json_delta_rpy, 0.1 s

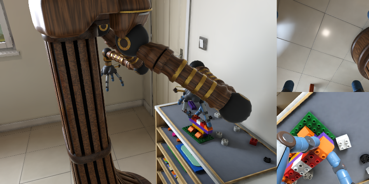R 481 -132 92, 0 -1 -100, 100 1 0, 24, tips 0 -21 177, 140 0 161, 0 23 177, -134 -1 167. L 250 731 15, 0 0 -100, 86 -50 0, 195, tips 0 110 179, 110 0 179, 0 -110 179, -110 0 179. Base. Camera -238 -1031 767, 36 83 -42, 91 -41 -4

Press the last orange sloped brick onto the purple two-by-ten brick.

{"right": {"position": {"x": 0.2, "y": 0.0, "z": -0.5}, "grip": 0.05}}
